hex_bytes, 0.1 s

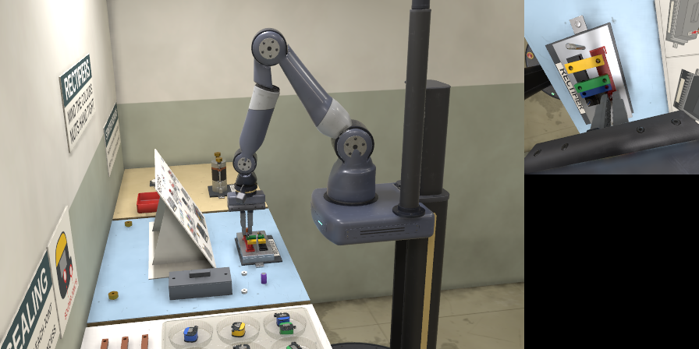R -65 710 1627, -1 100 0, -99 -1 -15, 7. Base. Camera 771, -1 31 95, 100 2 0

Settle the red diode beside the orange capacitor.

80080081A800800800EC0800800800
